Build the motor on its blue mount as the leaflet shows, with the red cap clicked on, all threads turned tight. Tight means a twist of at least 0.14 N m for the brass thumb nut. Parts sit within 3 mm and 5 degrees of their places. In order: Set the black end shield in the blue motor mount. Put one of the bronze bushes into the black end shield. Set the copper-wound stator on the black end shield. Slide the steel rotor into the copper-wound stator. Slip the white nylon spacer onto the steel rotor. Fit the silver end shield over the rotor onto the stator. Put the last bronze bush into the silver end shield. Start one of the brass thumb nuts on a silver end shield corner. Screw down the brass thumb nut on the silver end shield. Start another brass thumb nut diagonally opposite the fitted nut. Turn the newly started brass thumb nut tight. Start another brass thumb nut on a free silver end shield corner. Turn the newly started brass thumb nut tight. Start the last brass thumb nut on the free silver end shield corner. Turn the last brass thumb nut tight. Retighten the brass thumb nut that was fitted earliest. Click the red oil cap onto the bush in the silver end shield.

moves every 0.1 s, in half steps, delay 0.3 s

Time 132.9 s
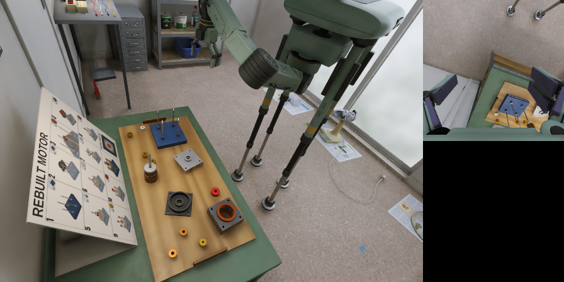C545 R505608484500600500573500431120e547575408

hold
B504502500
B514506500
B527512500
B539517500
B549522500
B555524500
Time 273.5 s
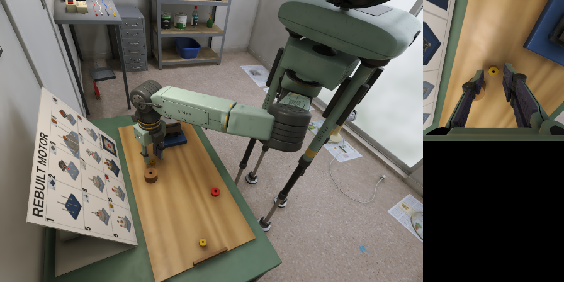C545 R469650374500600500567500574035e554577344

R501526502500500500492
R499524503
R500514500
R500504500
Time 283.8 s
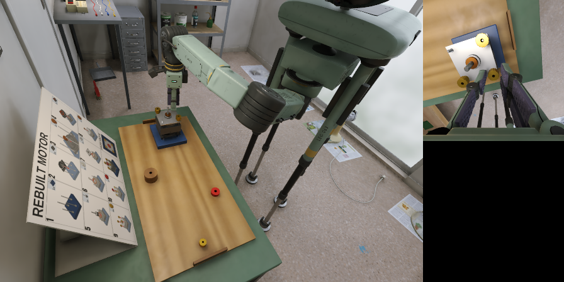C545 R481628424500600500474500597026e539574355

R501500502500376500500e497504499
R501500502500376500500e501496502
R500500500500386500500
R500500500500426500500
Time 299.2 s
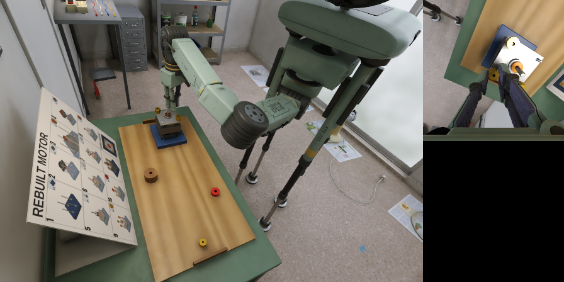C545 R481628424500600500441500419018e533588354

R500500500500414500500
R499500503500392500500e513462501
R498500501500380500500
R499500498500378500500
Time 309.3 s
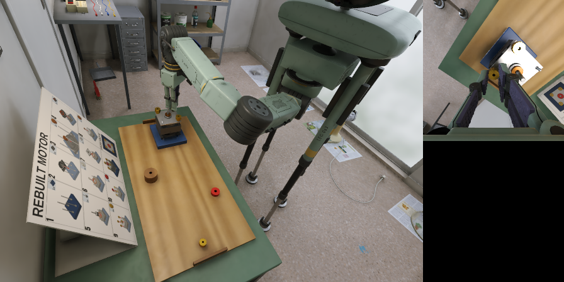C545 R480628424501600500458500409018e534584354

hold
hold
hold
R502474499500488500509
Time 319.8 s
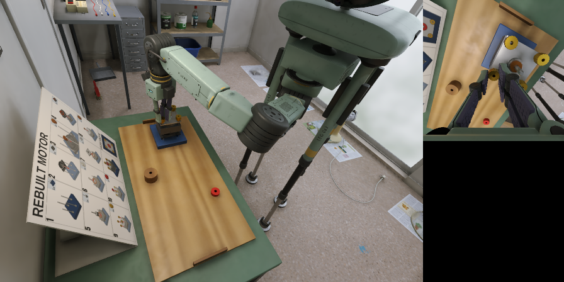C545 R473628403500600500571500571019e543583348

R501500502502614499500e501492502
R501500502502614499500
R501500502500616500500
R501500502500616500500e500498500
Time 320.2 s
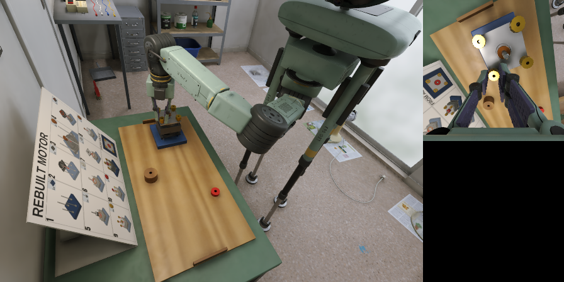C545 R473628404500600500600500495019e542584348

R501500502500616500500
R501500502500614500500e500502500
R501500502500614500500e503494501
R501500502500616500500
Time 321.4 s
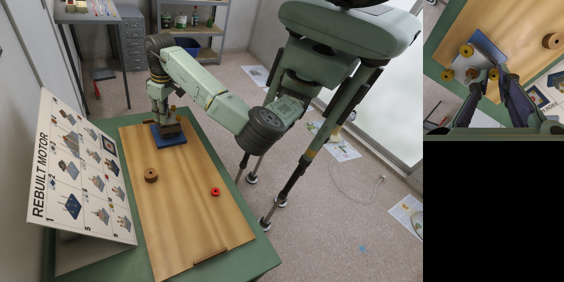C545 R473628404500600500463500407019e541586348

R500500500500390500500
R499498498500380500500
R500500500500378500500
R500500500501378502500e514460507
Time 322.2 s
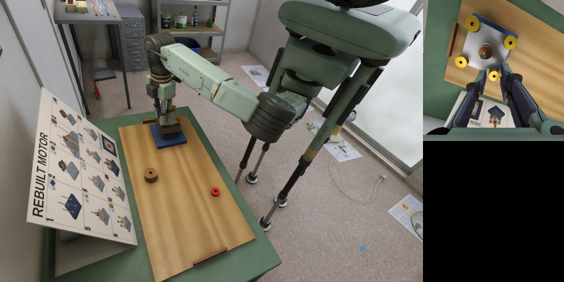C545 R473628404500600500583500444026e545576350

R500498500500378500500e502502499
R500500500500378500500e498510497
R501500497500376500500e502502499
R500500500500376500500e502500499
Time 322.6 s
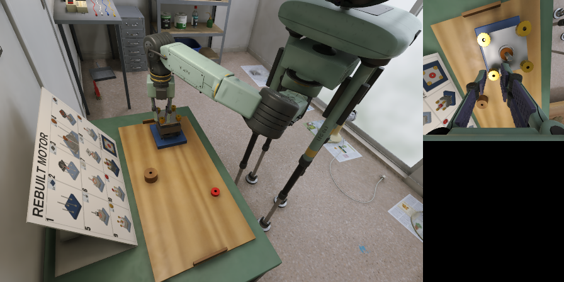C545 R473628404500600500596500529026e545573350

R500500500500378500500e500500500
R500500500500376500500e503494501
R502500499500378500500e502502499
R500500500500378500500e500500500
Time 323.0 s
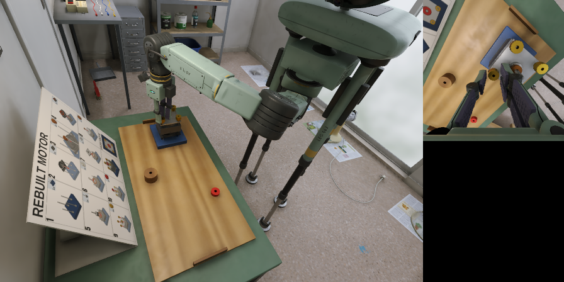C545 R473627404500600500537500593026e545574350

R500500500500378500500e497506499
R500500500500376500500
R501500502500376500500e499504498
R500500500500376500500e500500500
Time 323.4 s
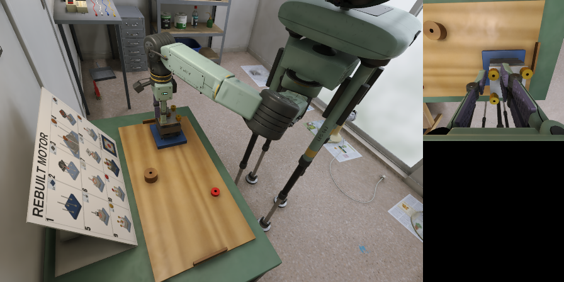C545 R473627403500600500450500587026e546574350

R501502502500378500500e497504499
R500500500500376500500e500498500
R501498502500386500500
R500500500502424499500
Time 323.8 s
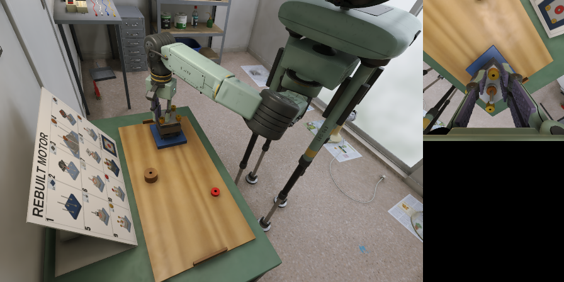C545 R473627404500600500404500527026e546574350

hold
R500500500500496500500
hold
R500500500
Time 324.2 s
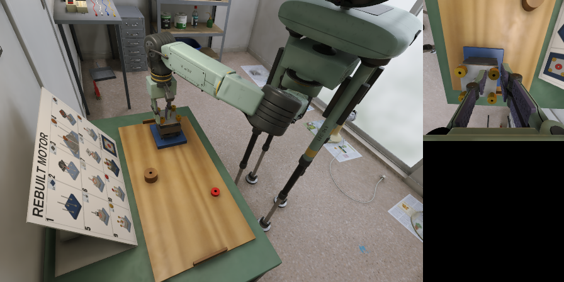C545 R473627404500600500413500451026e546571351

R500500500500504500486
R500502500500524500500
R500500500500550500500
R500500500500580500500e491528494
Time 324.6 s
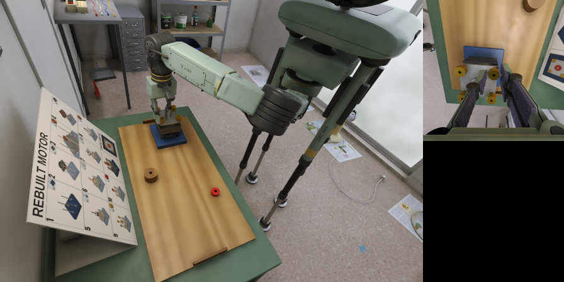C545 R473627404500600500413500451026e546571351

R499500498500602500500
R499500498500612500500
R499500498500614500500
R499500498500616500504e488538493
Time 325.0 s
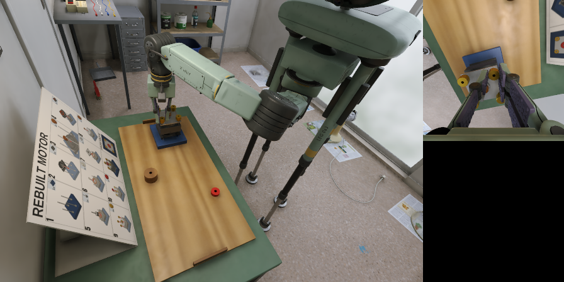C545 R473627404500600500402500483019e545574350

R500500500500612500500
R498500501500614500500e496514498
R498500501501612502500e503494501
R498500501501616502500
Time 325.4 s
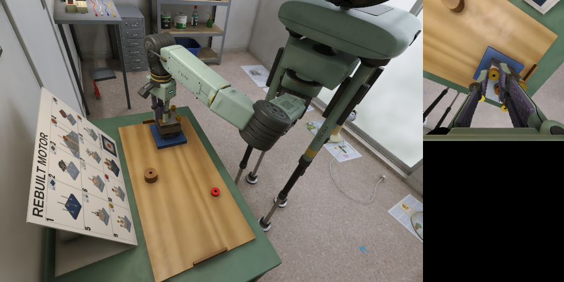C545 R473628403500600500428500569019e543581348

R500500500500614500500e500502500
R500500500500614500500e501494502
R498500501500612500500
R498500501500614500500e498500501
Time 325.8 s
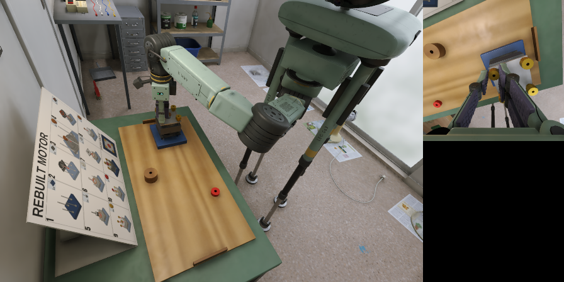C545 R473628403500600500502500600019e543583348

R498498501500616500500e500498500
R500498500500614500500
R500498500500614500500e500500500
R501498502500614500500e503492501
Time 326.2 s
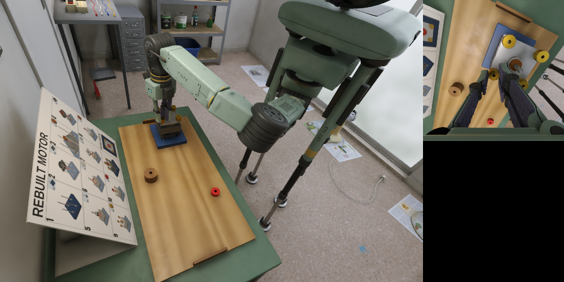C545 R473628403500600500575500566019e543583348

R501498502500612500500
R501498502500612500500e500500500
R500498500500612500500e503492501
R500498500500616500500
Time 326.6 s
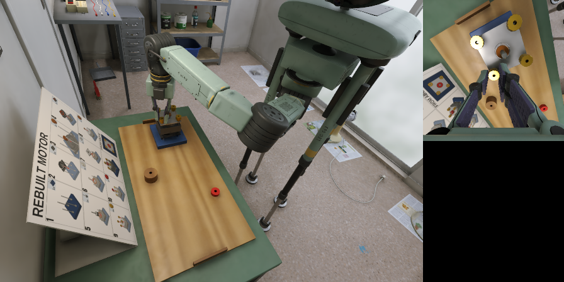C545 R473628404500600500599500489019e543583348

R500498500500616500500e500500500
R500498500500614500500e501492502
R500498500500612500500
R500498500500614500500
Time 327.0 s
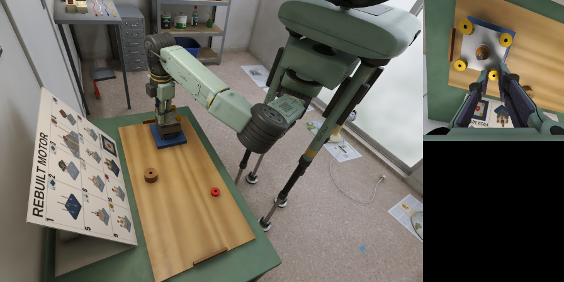C545 R473628404500600500558500419019e542584348

R500498500500606500500
R500498500500568500500
R500498500500526500500
hold
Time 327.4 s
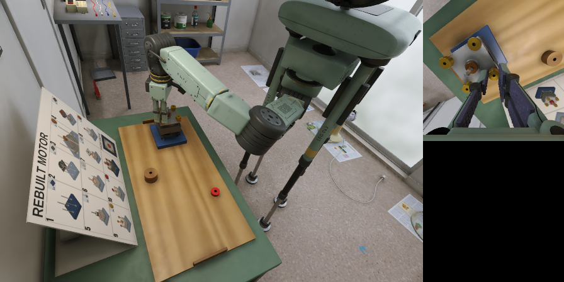C545 R473628404500600500490500400019e542585348

hold
R500498500500476500510
R500498500500446500507
R500498500500414500500
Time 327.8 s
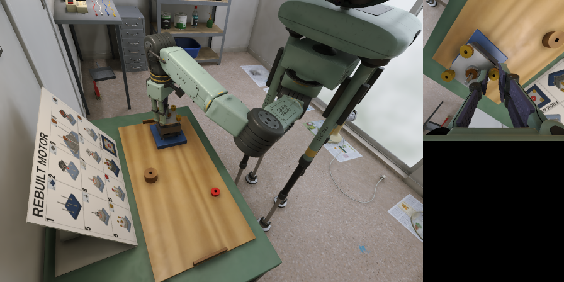C545 R473628404500600500461500408019e541587348

R500500500500392500500
R500500500500382500500
R500500500500380500500
R500500500500376500500
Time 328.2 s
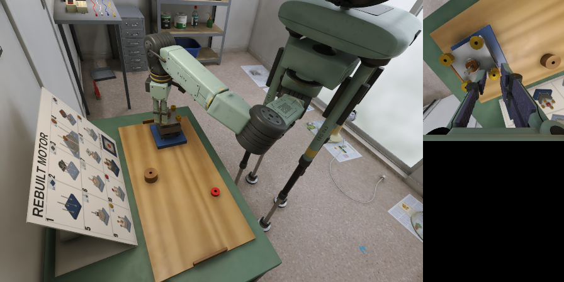C545 R473627404500600500507500400026e542585348

R499500498500376500500
R500500500500378500500
R500500500500376500500e507484503
R500500500500378500500
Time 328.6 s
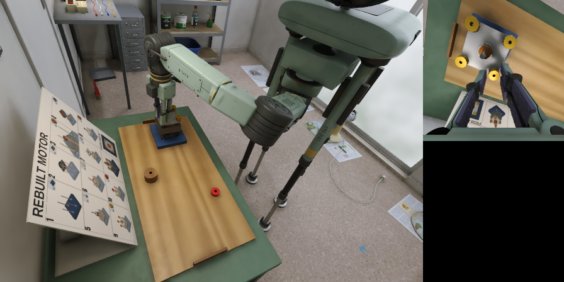C545 R473627404500600500581500442026e544579349

R499500498500378500500e502500499
R499498498500376500500e501504497
R500500500501376502500e503500498
R502500499500376500500e502500499
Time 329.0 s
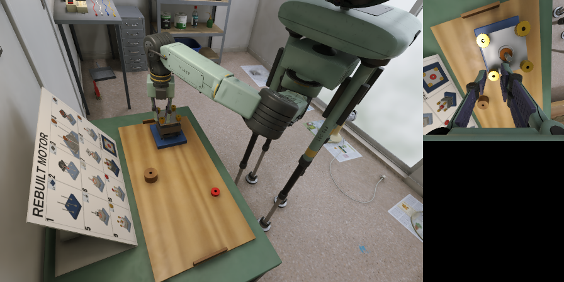C545 R473628404500600500596500527026e545574350

R502500499500376500500e502500499
R500500500500378500500e499506498
R500500500500378500500
R500500500500378500500e499504498
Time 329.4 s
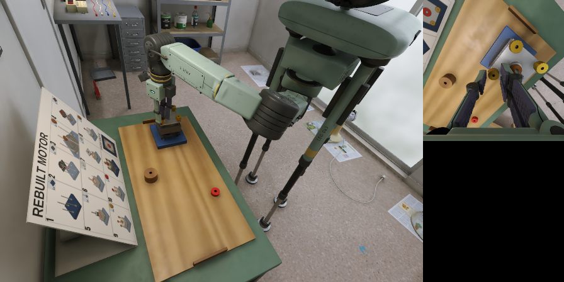C545 R473627404500600500538500592026e545574350

R500500500500378500500
R501502502500378500500e499504498
R500500500500376500500e500502500
R500500500500378500500e500502500
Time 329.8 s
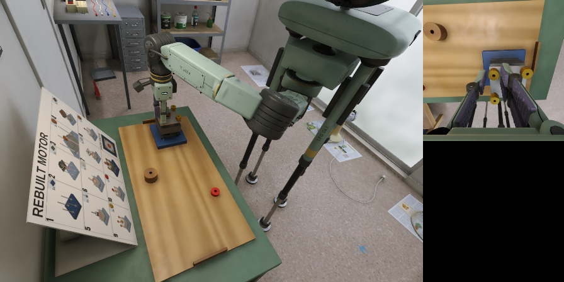C545 R473627404500600500452500588026e546574350

R500500500500378500500e500500500
R501498502500374500500
R500500500500384500500
R500500500500428500500
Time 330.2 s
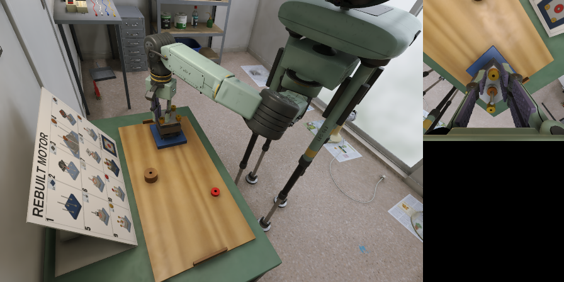C545 R473628403500600500404500529026e546574350

R500500500502472499500
hold
hold
R500500500500526500486
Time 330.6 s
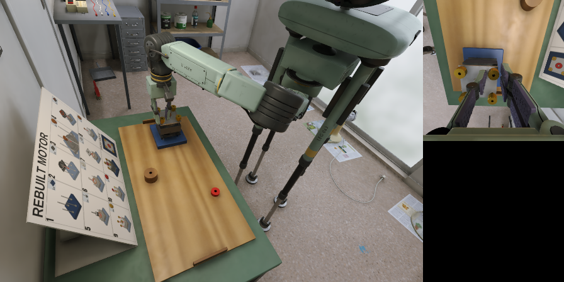C545 R473627404500600500411500454026e547569351

R500500500500554500500
R500500500500586500500e491534489
R500500500498610501500
R500500500501620502500
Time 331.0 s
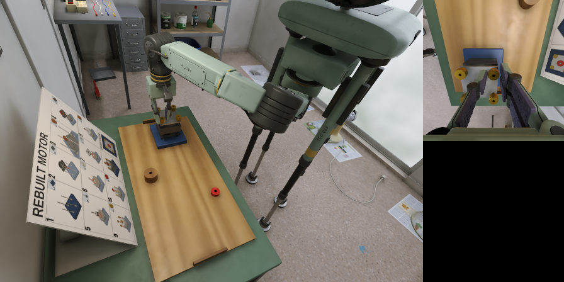C545 R473627404500600500407500463021e547570351

R500500500501624502500
R500500500500624500504
R500500500500622500500
R498500501500622500500
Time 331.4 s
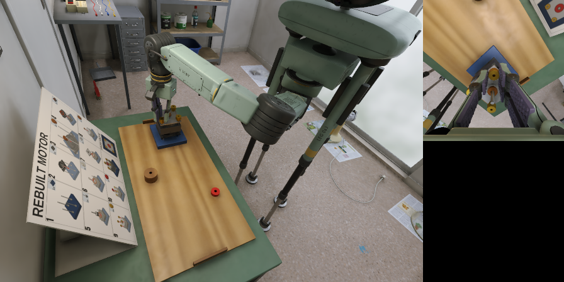C545 R473627403500600500408500539018e545577349

R498500501500624500500e497508499
R498500501500622500500
R500500500500622500500e499508498
R500500500500626500500e503494501
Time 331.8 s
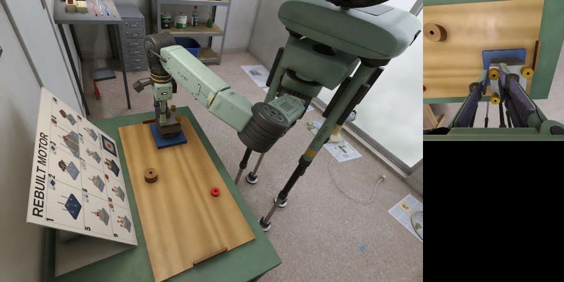C545 R473627403500600500463500593018e543583348

R500500500500620500500
R500500500500624500500e500500500
R500500500500624500500e500498500
R500500500500624500500
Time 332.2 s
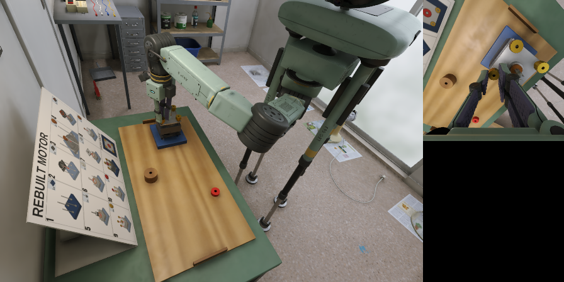C545 R473627403500600500549500587018e543583348

R500500500500620500500e501494502
R500500500500624500500
R500500500500622500500e496508501
R500500500499624498500e499492503
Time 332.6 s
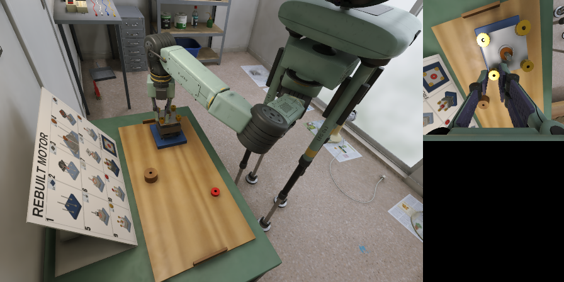C545 R473628404499600500600501504018e542584348

R500500500500624500500
R500498500500622500500e497508499
R500498500498622501500e501492502
R500498500498624501500
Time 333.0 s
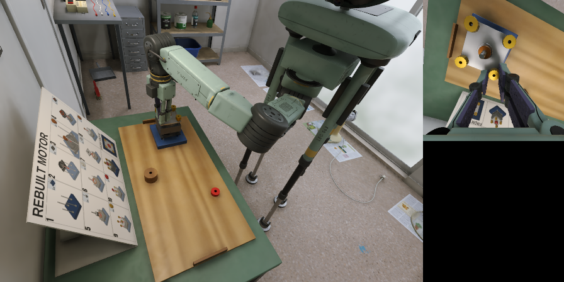C545 R473628404500600500566500425018e542583348

R500498500500614500500
R500498500500572500500
R500498500500528500500
hold
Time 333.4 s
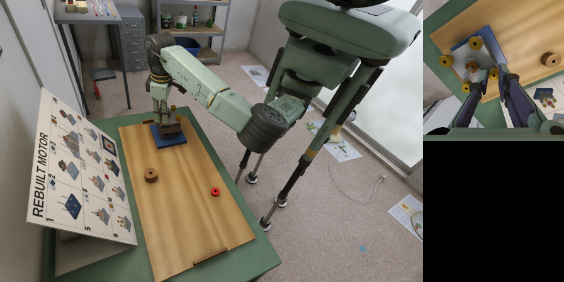C545 R473628404500600500484500401018e542584348

hold
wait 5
R500496500500476500510
R500496500500448500507
R500500500500416500500
